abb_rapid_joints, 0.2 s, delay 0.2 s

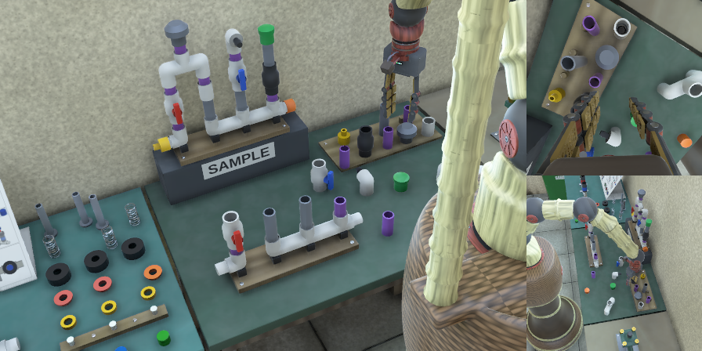R joints 13 36 37 73 1 36 44, 640 -136 156, -1 1 -100, -84 -54 1, 49. Torso joints 409. Base. Camera -493 565 1087, 73 -21 -65, -34 -94 -9
MoveAbsJ [12.8,35.7,36.8,72.6,0.9,35.7,43.6], vmax, fine, tool0;
g_MoveTo 48.9;
Set_torso [409.5];
Set_base [0.0,0.0,0.0];

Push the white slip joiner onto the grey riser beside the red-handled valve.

MoveAbsJ [18.8,45.7,32.5,62.5,0.3,39.6,39.5], vmax, fine, tool0;
Set_base [0.1,-0.2,0.0];
